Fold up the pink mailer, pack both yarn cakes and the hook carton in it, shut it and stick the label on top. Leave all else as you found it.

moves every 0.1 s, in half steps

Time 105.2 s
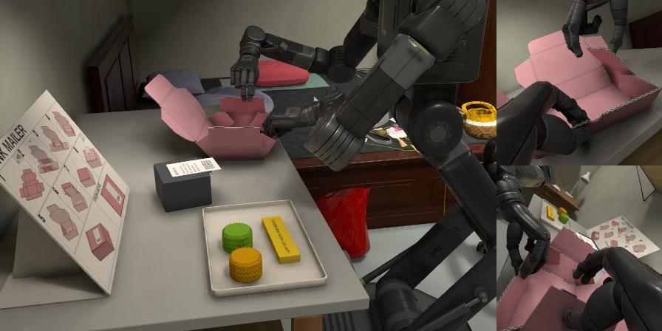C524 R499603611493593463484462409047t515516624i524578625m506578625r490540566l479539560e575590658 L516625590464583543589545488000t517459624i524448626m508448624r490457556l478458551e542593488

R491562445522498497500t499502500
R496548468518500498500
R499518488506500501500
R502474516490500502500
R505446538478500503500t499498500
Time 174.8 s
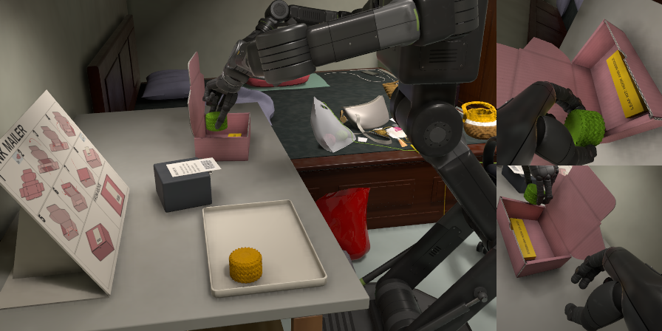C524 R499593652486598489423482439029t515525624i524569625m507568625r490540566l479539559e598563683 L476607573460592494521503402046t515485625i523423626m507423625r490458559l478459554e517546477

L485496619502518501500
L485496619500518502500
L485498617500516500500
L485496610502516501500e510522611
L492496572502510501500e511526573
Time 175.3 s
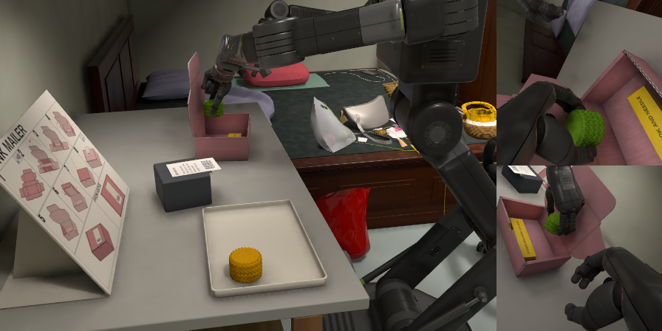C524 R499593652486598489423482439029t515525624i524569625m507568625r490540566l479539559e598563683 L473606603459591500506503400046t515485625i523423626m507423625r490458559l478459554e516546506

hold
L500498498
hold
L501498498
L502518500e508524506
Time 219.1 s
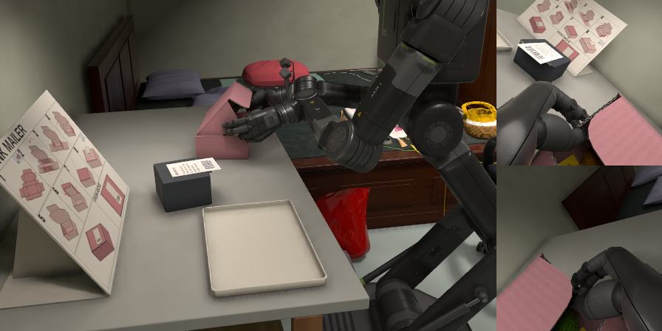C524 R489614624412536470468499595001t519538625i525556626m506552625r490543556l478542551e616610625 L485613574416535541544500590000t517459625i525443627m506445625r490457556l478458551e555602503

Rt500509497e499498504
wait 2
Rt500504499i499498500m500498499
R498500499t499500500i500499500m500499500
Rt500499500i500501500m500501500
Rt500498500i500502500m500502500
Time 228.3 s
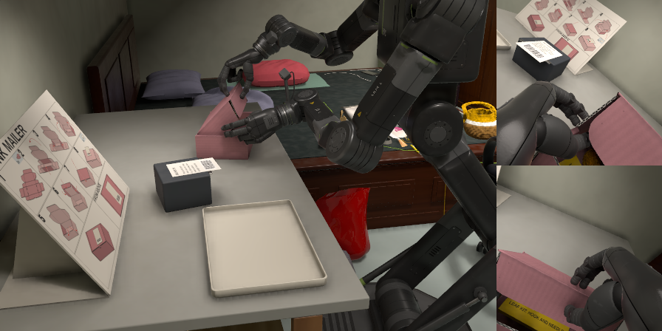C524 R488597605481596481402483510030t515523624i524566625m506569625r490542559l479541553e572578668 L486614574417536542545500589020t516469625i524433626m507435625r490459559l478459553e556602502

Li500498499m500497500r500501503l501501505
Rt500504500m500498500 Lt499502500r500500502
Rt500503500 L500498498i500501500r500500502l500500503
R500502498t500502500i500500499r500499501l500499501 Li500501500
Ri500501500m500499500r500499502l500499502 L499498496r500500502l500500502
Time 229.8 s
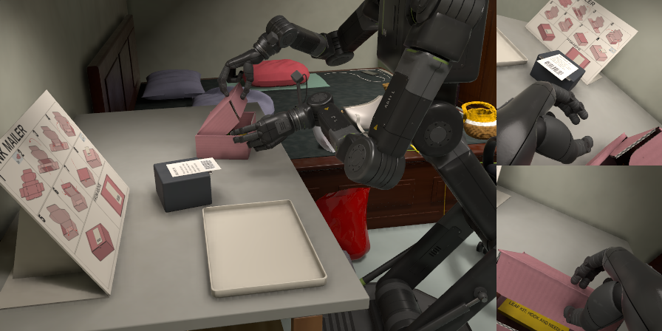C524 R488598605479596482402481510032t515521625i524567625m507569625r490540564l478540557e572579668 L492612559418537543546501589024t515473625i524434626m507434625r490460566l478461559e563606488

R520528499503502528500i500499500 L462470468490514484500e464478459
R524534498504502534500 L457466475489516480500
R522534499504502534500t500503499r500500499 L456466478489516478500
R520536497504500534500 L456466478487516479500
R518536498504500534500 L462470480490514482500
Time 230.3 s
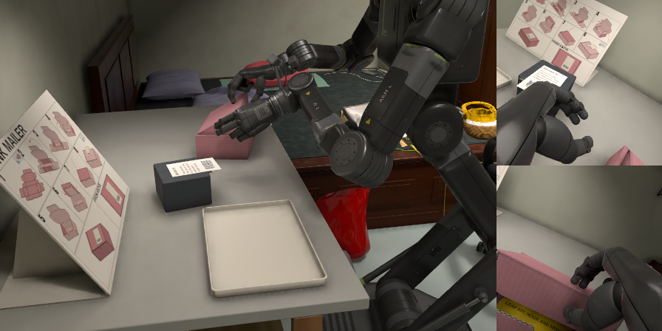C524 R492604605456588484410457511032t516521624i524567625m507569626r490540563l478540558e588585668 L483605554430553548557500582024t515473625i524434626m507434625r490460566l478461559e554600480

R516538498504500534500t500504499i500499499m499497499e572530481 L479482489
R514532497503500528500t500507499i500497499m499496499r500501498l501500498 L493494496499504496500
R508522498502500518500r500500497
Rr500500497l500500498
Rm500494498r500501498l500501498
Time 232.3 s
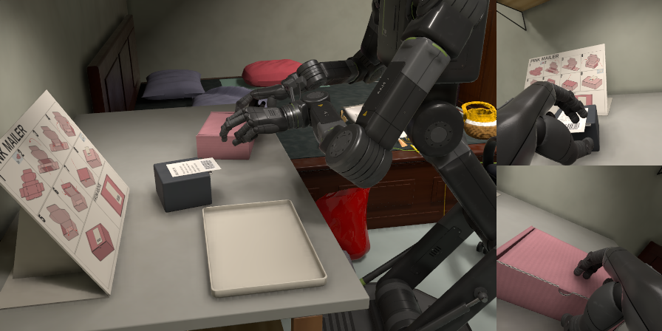C524 R500620603459590486410461519060t515511624i524583625m507588624r490540564l478541557e598592662 L488607537425566510560560553028t515475625i524432626m507431625r490460566l478461559e550593468

R500504500498498492500m499498500r500501503l501498503 L513510470459504510500e497486478
R498464500498498490500m499496501 L514512472459506510500e507494478
R495418503498498484500m499494502l501499501 L514510472459506510500e521502476
R494382501498498482500m500496501 L514510472459506510500e521504476
R498382500498496482500 L515510470463504509500e513498478
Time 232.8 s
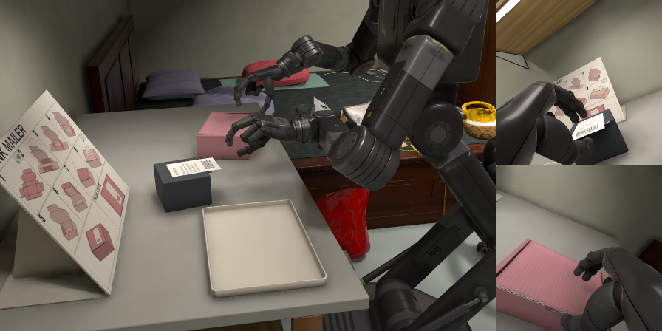C524 R500607604467593484406470518058t515511624i524583625m506584625r490541566l479539560e589587666 L491610530420560493556578528028t515475625i524432626m507431625r490460566l478461559e552592462

R501424498 L510506481477502506500
R501466498 L504502491
L500498498498500500500
L500498500
hold
L486508495
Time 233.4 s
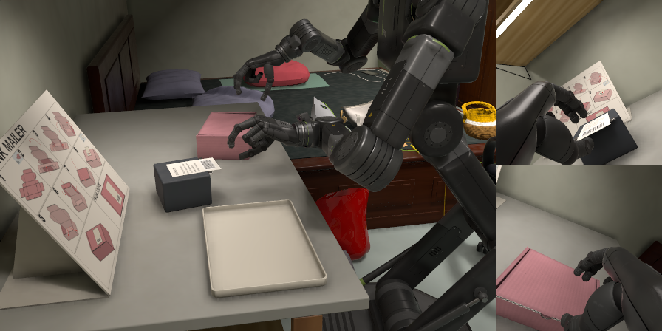C524 R501597603472594483405474517058t515511624i524583625m506583625r490541566l479539559e583585667 L492610527418556488554582519028t515475625i524432626m507431625r490460566l478461559e553591460

L461526485
L448532480
L450524479
L457514482
L459510483500502500500e486486495
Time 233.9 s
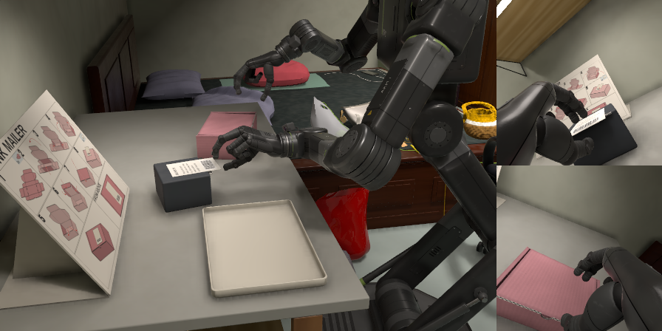C524 R501598603472594483405474517058t515511624i524583625m506583625r490541566l479539559e583585667 L482616523418556488554582519028t515475625i524432626m507431625r490460566l478461559e552590459

L469506489
L484502494
hold
hold
Lt500494500i500506500m500505500
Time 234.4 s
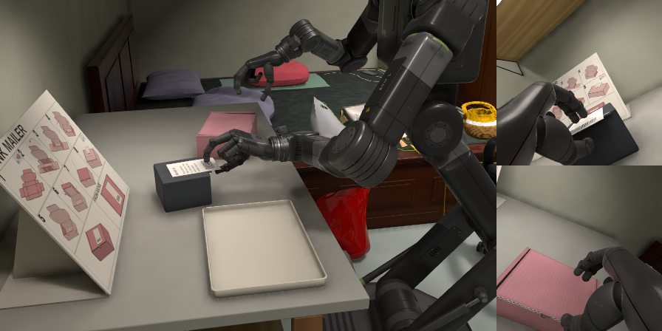C524 R501598603472594483405474517058t515511624i524583625m506583625r490541566l479539559e583584667 L477617522418556488554582518028t515475625i524432626m507431625r490460566l478461559e550588459

hold
Lt500494500i500506500m500505500
Lt500495500i500506500m500505500
Lt500495500i500506500m500505500
Lt500495500i500506500m500505500
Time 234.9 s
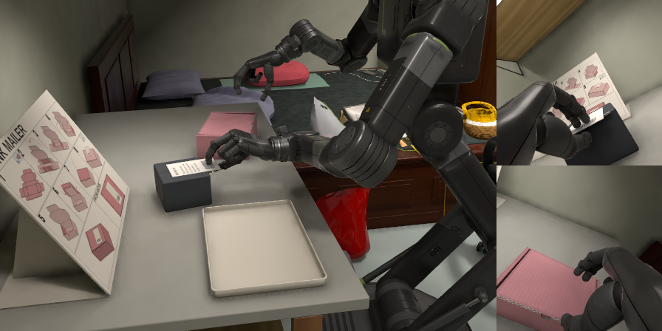C524 R501598603472594483405474517058t515511624i524583625m506583625r490541566l479539559e583584667 L478617522418556488554582518011t515466625i524441626m507439626r490460566l478461559e550588459

Lt500495500i500506500m500506500
Lt500495500i500507500m500506500
Lt500495500i499501499m500500499
Lt500497499i499504498m499503498
Lt500493497i498506498m499505498r500500499l501500499
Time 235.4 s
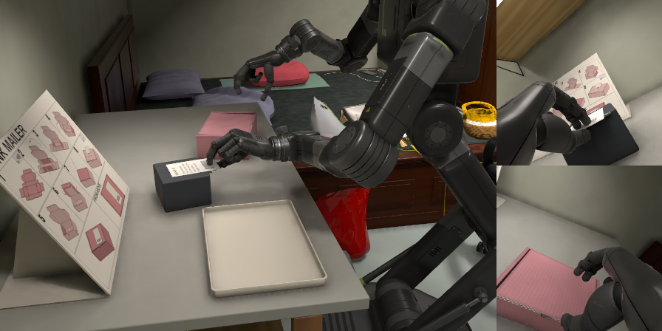C524 R501598603472594483405474517058t515511624i524583625m506583625r490541566l479539559e583584667 L478617522418556488554582518004t515462625i524445626m507442626r490460566l478461559e550588459

L498500499r500500497l501500497
Lt501493498
Lt501493498r500500497l500500497
Lr500500497
Ll500500498
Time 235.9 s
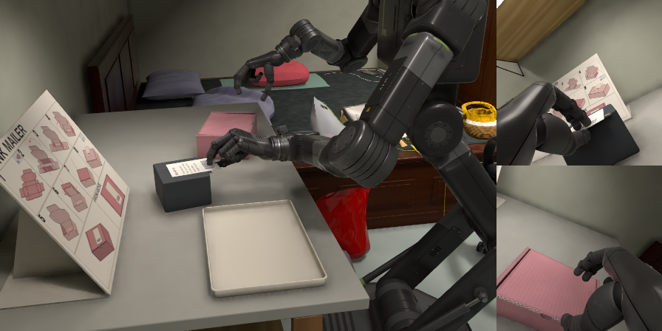C524 R501598603471594483405474517058t515511624i524583625m506583625r490541566l479539559e583584667 L478616522418556488554582518002t515462625i524447626m506443626r490460561l479460555e550588459

Lr500499498l500499498
hold
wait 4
L509490502
L520478506
L536468512
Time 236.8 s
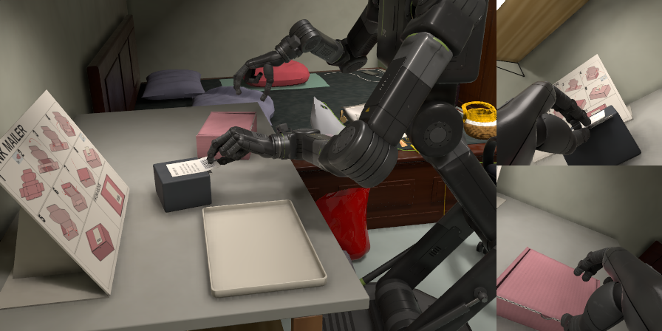C524 R500598603472594483405475517058t515511624i524583625m506583625r490541566l479539559e583585667 L478615522418556488554582519000t515460624i524447626m506445625r490459560l479459554e550588458

L554464518
L556462520t499497499r499499499e505504503
L549462517e501504506
L536454514e497498503
L520444507e504502499
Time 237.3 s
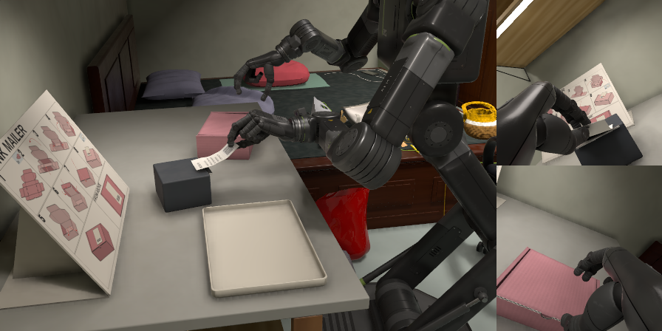C524 R501598603471594483405474517058t515511624i524583625m506583625r490541566l479539559e583584667 L491606527418557488554582518000t515459624i523448626m506445625r490458559l478459554e551589459

L511436504e508506500
L511440502e515512501
L508460500e511510502
hold
hold
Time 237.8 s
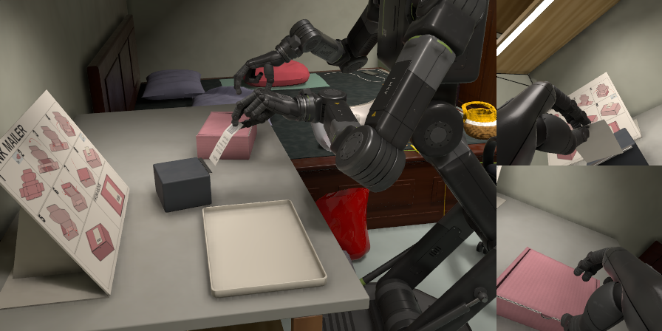C524 R501598603472594483405474517058t515511624i524583625m506583625r490541566l479539559e583585667 L493594527418557488554582518000t515459624i523448626m506445625r490458559l478459554e553591459

hold
hold
R488498509507484494500t500503500i500497500m500497500 L500498541500506500500
R477498518512470491500t500508500i500491500m500492500 L497498583500514500500e477516557
R469496526514462490500t500512500i500488500m500488500 L497496608500518500500e470516573
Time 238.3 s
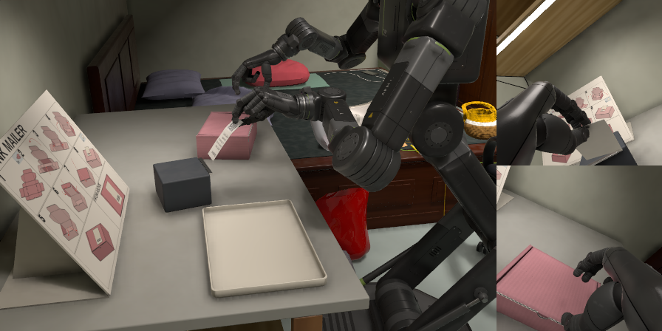C524 R500597604475595484403476510054t515512624i524581625m506582625r490541566l479539559e582580670 L493594532418556490554582517000t515459624i523448626m506445625r490458559l478459554e551592464

R471498525512462489500t500511500i499489500m500489500 L497498610500520500500e472512572
R471496523512462489500t501508499i499496499m500496499r500500499 L497496608502520500500e476510573
R472496521512462491500t500499500i500498500m500498500r500499500 L498498605502520500500e478506573
R472494521514460490500t500501500i500499500m500498500 L498496605500520500500e478502573
R472496521514460490500t501510498i500494499m500494498r500500499l500500499 L498496605500520500500e481500574
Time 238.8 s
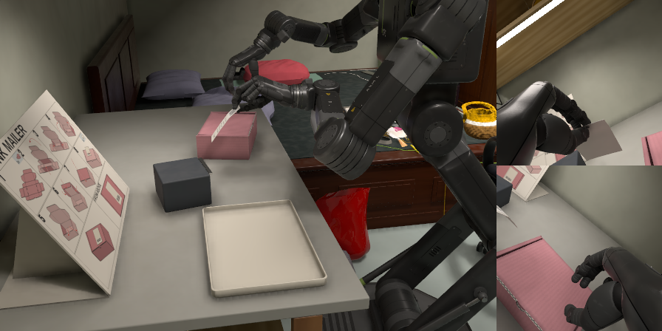C524 R492597611489599490405487473032t515523624i524570625m506570625r490540566l479539559e576569676 L492594563418556505557582507000t515459624i523448626m506445625r490458559l478459554e546595483

R472496521514462490500t500501500i500499500m500499500r500501500l500500501 L496496606500520500500e483498574
R474498521514462490500t500504500i500498500m500498500l500500501 L498496605500520500500e485494574
R474496521514460490500t499496501i500502501m500502501r500500501 L498496605500520500500e487490575
R474496521514460490500 L498496605502518500500e489488575
R474496521514462490500 L498496603502518500500t498497499i500503499e491486574
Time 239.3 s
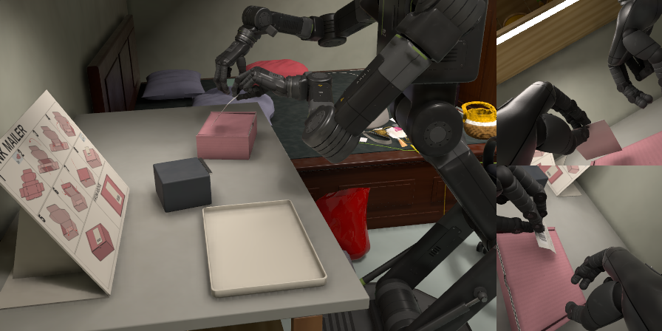C524 R486597618500600500419500442027t515526624i524568625m506568625r490540566l479539560e568565675 L492594590420557518557582498000t515459624i523448626m506445625r490458559l478459554e542593501

R474498521514462490500 L498494597500518500500e493484567
R474496519514462489500 L501496564500514500500
R474496519514460489500
R474496519514460490500 L502498500
R474498521514460490500 L501496496
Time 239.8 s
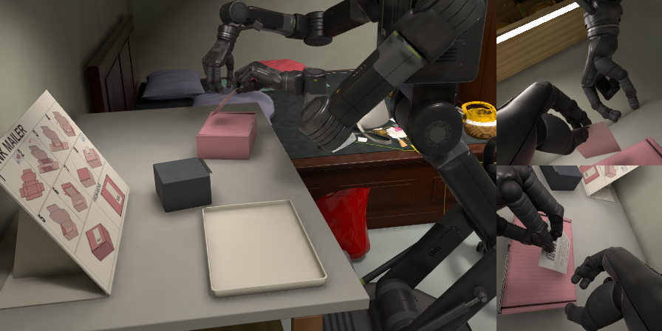C524 R479597624508599512443514419028t515525624i524568626m506569625r490540566l479539560e556562669 L492593604421557525557582493000t513460624i524449626m506445625r490458559l478459554e542591510

R476498520514462490500
R478496520514464490500
R487496513509476496500 Lt501496499i499502499m500501499
R495496503504490499500
R502498500
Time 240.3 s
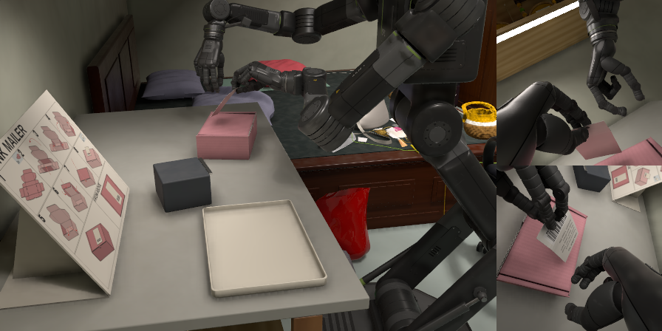C524 R475597628509597522464524410028t515525624i524568626m506569625r490540566l479539560e547559663 L491593604422557525557582493000t514459624i524449625m506445625r490458559l478459554e542591510

hold
hold
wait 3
L503496497
hold
hold
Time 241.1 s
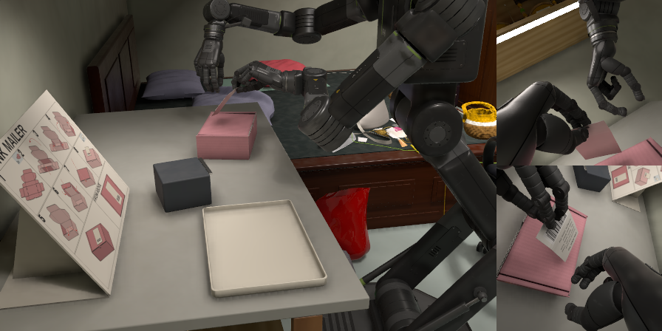C524 R475597628509597522464524410028t515525624i524568626m506569625r490540566l479539560e547559663 L492593604421557525557582493000t514459624i524449625m506445625r490458559l478459554e542591510

L501498498
hold
L502504500
L503516503
L504524507
L502528508
L503528505
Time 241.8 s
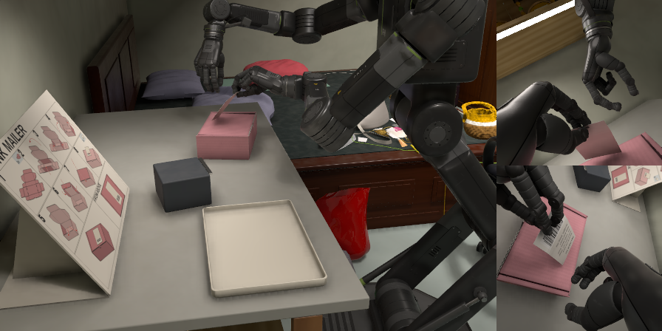C524 R475597628509597522464524410028t515525624i524568626m506569625r490540566l479539560e547559663 L492597605421557525557582493000t514459624i524449625m506445625r490458559l478459554e543592511

L504528501
R506508482 L506528499
R511528452 L506528499e505504503
R513548427 L508528498e505504503
R515554416 L509528496e507506502
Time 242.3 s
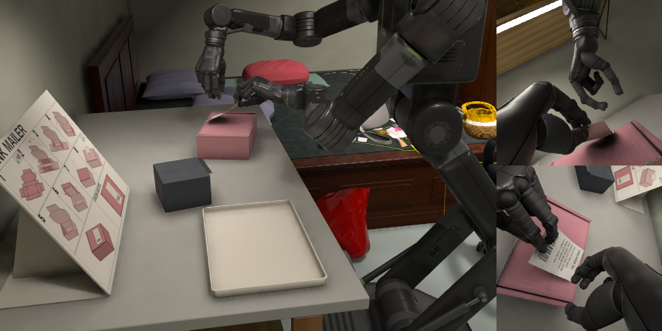C524 R476602621509597523464524410028t515525624i524568626m506569625r490540566l479539560e547563661 L493605606421556525557582493000t514459624i524449625m506445625r490458559l478459554e545593512

R511542434 L511526495
R508520463 L514526497
R504512491 L512520499t502497499
R502522500
R502536500
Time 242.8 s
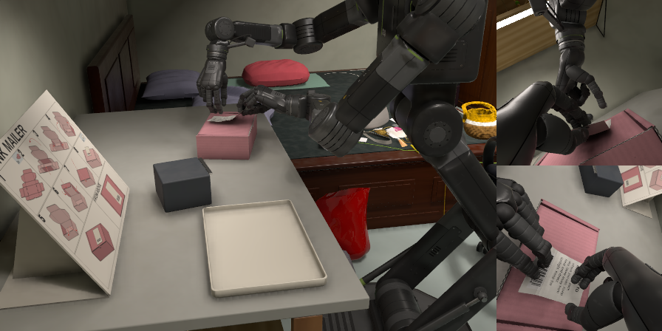C524 R477610613509597523464524410028t515525624i524568626m506569625r490540566l479539560e547567658 L495611606421556525557582493000t514459624i524449626m506445625r490458559l478459554e547595512

R501542498
R501534498
R502518500
Ri501505501
Ri501506502m501503502
